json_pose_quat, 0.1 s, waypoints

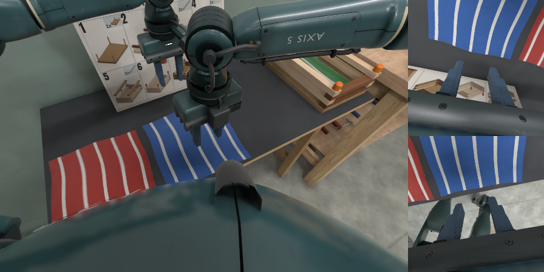R 350 31 157, 0 0 -100, 58 -81 -1, 40. L 525 148 158, -1 0 -100, -58 82 0, 40. Base. Head 7 54. Camera 101 9 504, 58 7 -81, 12 -99 0
{"right": {"position": [0.350, 0.031, 0.157], "rotation": [0.002, -0.952, -0.305, 0.001], "gripper": 0.040}, "left": {"position": [0.525, 0.148, 0.158], "rotation": [0.004, 0.303, -0.953, -0.001], "gripper": 0.040}, "base": [0.000, 0.000, 0.000], "head": [0.119, 0.951]}

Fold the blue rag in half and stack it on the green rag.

{"right": {"position": [0.352, 0.029, 0.113], "rotation": [0.001, -0.953, -0.304, 0.003]}, "left": {"position": [0.527, 0.145, 0.112], "rotation": [0.001, 0.306, -0.952, 0.002]}, "base": [0.001, 0.000, 0.000], "head": [0.117, 0.950]}
